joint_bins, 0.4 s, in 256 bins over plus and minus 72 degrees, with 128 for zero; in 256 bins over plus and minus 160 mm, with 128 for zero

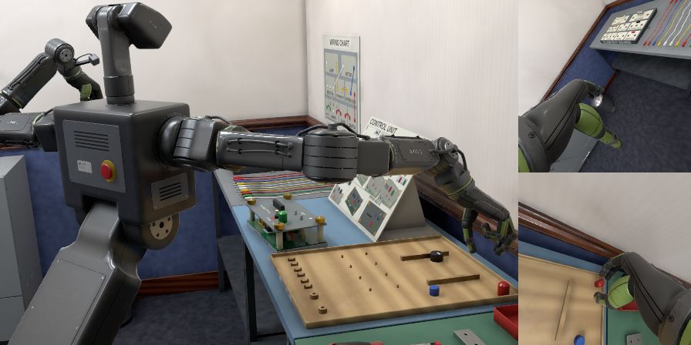R joints 63 96 -74 84 61 -59 61, 367 -699 99, -2 0 -100, 48 -88 -1, 34, tips 15 22 125, 24 72 126, 6 71 125, -10 40 66, -21 39 60. L joints 108 104 -64 117 86 -99 29, 298 499 322, 0 0 -100, -94 -35 0, 96, tips 15 12 123, 21 -106 124, 4 -106 125, -13 -107 122, -28 -104 102. Torso joints 359. Base. Camera -821 -1066 579, 75 61 -25, 62 -78 -5

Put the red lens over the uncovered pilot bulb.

124 120 126 114 124 127 141 90 128 128 128 128 128 128 128 128 128 128 128 128 128 128 128 128 128 128 128 128 128 128 255 128 128 128 128 128 128 128 128 128 128 128 128 128 128 128 128 128 128 128
